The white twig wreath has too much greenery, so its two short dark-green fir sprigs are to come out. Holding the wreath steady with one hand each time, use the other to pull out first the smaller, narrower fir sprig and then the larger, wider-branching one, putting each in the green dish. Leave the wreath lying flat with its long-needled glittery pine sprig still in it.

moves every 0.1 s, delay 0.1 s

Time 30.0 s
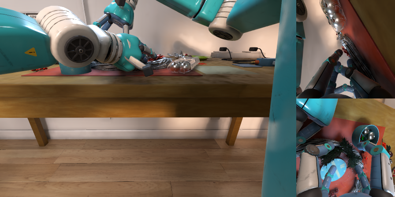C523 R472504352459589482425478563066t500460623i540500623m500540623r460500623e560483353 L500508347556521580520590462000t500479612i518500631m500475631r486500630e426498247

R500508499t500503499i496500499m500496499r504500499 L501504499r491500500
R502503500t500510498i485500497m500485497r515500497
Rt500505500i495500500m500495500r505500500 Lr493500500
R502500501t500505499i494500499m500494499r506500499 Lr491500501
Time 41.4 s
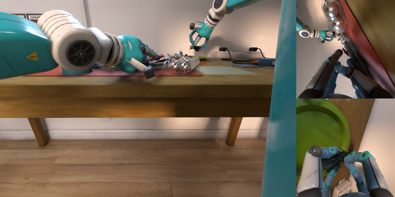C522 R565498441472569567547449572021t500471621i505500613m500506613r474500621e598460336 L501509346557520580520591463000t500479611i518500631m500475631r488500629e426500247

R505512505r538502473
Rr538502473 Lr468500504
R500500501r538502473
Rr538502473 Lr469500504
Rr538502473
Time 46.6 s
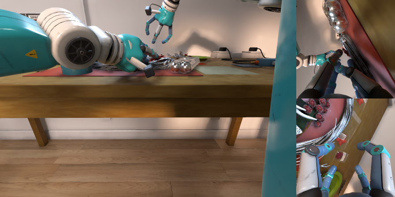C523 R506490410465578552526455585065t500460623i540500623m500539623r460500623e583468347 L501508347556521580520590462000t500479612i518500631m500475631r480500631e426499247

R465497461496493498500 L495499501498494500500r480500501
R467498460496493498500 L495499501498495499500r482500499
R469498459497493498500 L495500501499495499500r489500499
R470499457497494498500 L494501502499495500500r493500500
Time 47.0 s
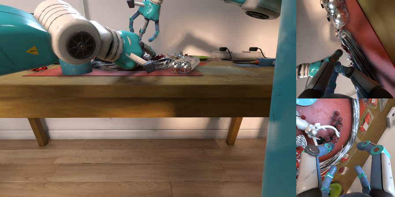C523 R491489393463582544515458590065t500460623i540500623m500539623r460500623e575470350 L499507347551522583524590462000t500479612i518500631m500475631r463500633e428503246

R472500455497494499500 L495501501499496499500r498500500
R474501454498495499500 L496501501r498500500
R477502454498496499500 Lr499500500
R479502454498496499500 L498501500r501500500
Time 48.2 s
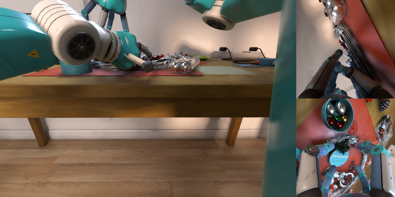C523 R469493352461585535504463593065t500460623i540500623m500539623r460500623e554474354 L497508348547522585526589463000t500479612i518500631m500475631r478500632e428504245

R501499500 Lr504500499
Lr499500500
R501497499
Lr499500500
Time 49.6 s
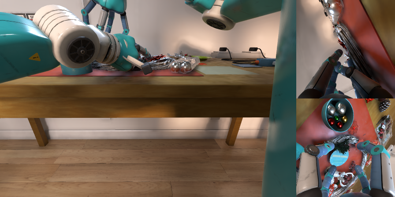C523 R470493352461585535504463593065t500460623i540500623m500539623r460500623e554474354 L496509349547521586526590464000t500479611i518500631m500475631r486500630e428504245

L501511499
L501512499
hold
Lr493500501
Lr493500502
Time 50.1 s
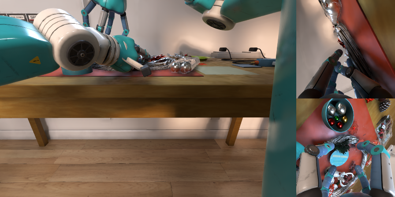C523 R470493352461585535504463593065t500460623i540500623m500539623r460500623e554474354 L496509349547520586525590465000t500479611i518500631m500475631r488500629e428505245

Lr491500502
L502512499497499499500r490500502
L502512499
R500504502 Lr491500502
R499510504 Lr490500502
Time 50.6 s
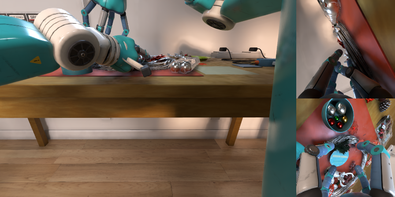C523 R470493352461585535504463593065t500460623i540500623m500539623r460500623e554475354 L496509350547521586525590465000t500479611i518500631m500475631r486500630e429504245

R498516505 Lr489500502
R497519505
R497518505 Lr489500501
R498516504 Lr489500501
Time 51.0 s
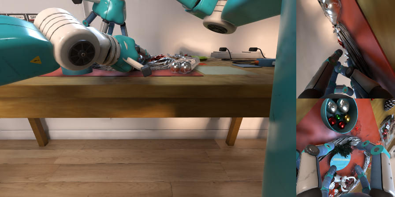C523 R468501354461585535504463593065t500460623i540500623m500539623r460500623e555479354 L496509349547521586525590465000t500479611i518500631m500475631r485500630e429505246

R499513503 Lr488500501
R500510501t500503500i498500500m500498500r502500500 Lr488500501
R501505500t500505499i493500499m500494499r507500499e500507499 Lr487500501
R501502500t500502500i499500500m500499500r501500500 Lr487500501
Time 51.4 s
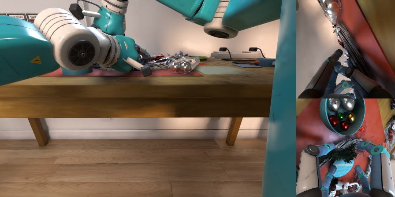C523 R468506355461585535504463593063t500462623i539500623m500538623r461500623e555482354 L496509349547521586525590465000t500479611i518500631m500475631r485500630e429504245

R502501499t500503500i496500500m500496500r504500500 Lr487500500
Rt500513497i483500496m500483496r517500496 Lr486500500
R502500499t500523492i469500488m500469488r531500488
R502501500t500528487i464500481m500464481r536500481 L499513501r481500501
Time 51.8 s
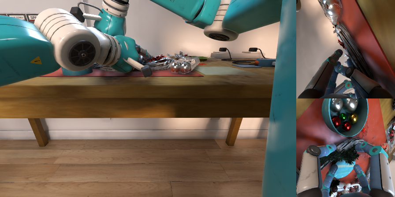C523 R468507354461585535504463593047t500467623i528500621m500528621r471500621e556482354 L496509349547521586525590465000t500479611i518500631m500475631r488500628e429505246

R503500501t500529484i470500480m500470480r536500476 Lt500499499r478500503
R503500501t500525487i488500494m500488494r533500480 Lt500498498r480500504
Rt500521490i491500498m500491498r529500484 Lr475500504
Rt500516495i498500503m500497503r522500491 Lr476500504
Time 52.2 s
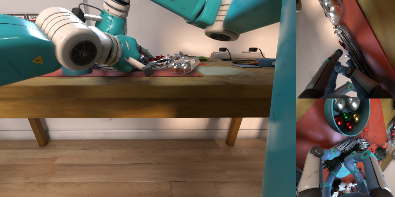C522 R469507354461585536504463593016t500477619i506500611m500506610r478500619e556482354 L497509349547521586524590465000t500479612i518500631m500475631r487500627e429505246

Rt500511498i503500505m500502505r517500494 Lr481500504
Rm500503504 Lr482500505
Rt500520489i491500494m500491494r531500480
R500501501t500528482i480500485m500481485r540500469 Lt500499499r481500504
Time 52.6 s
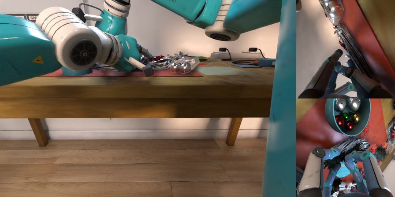C522 R469507354461585536504463593017t500477622i508500615m500507614r476500622e556482354 L497509349547521586524590465000t500479611i518500631m500475631r485500628e429505246

Rt500528481i480500484 Lt500498498r480500503
Rt500530481i480500485m500480486r542500468 Lr481500503
Rr542500467 Lt500498498r480500503
hold
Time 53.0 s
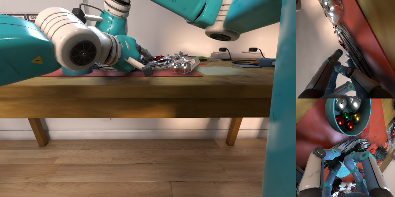C522 R469507354461585536504463593014t500478621i505500614m500506613r477500622e557482354 L497509349547521586524590465000t500479611i518500631m500475631r485500629e429505246

R498500501 Lr479500504
R497499501
R496499501 Lr481500503
R495499501m500480485r541501468 Lr482500502
R494499501
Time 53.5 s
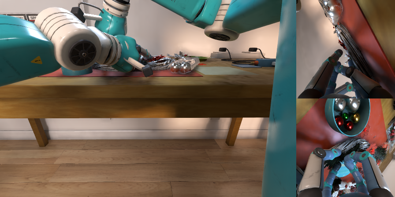C522 R469507354461585536504463593014t500478621i505500614m500506613r477500622e556482354 L496509349547521586524590465000t500479611i518500631m500475631r481500631e429505246

R493499501 Lr486500501
R493500502i480500484r541501468
Rr542501468
Rr542502468 Lr485500501
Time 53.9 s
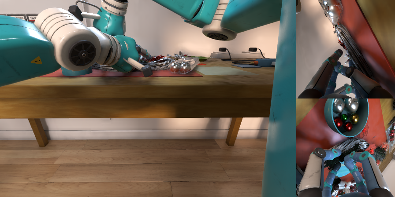C522 R468506354462585536504463593013t500479621i505500614m500505614r477500622e554482354 L496509349547521586524590465000t500479611i518500631m500475631r480500631e428505246

Rt500528482r542502468 Lr490500501
R494501502r542502467 Lr484500501
R495500501r542502467 Lr490500501
R497499501r542502467 Lr484500501
R499497501r542502467 Lr489500501
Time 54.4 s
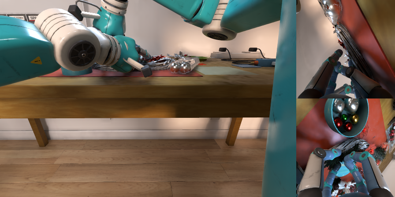C522 R469506354462585536504463593013t500479621i505500614m500505614r477500622e554482354 L496509349547521586524590465000t500479611i518500631m500475631r482500631e428505246

R499495500m500480484r542502467 Lr483500501
R499493499r541503467 Lr489500501
R499490499t499528482r541503467 Lr482500501
R500489500t499528482r541503467 Lr482500500
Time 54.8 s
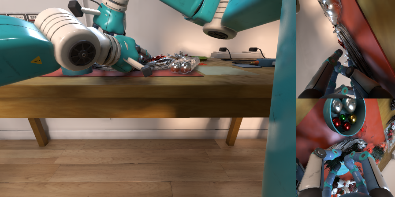C523 R469503353462585536504463593013t500479621i505500614m500505614r477500622e555480354 L496509349547521586525590465000t500479611i518500631m500475631r483500631e429505245

R500489500t499528482r542503467 Lr481500500
R500492500t499528482r541503467
Rt499527483i481500484m500481485r540503468 Lr478500502
Rt499521489i487500492m500487492r535504477 Lr473500503
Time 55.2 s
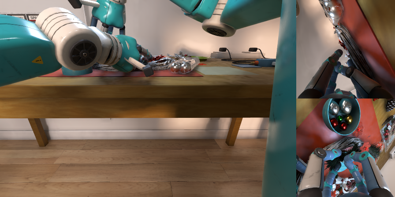C522 R469501353461585536504463593013t500479621i505500614m500505614r477500622e554479354 L497509349548521586524590465000t500479611i518500631m500475631r485500628e429505246

Rt499519490i490500493m500490494r532505479 Lr478500503
Rt499520490r533505478 Lr473500503
Rt499520489r533505478
R499500502t499520489r533505478 Lr479500504
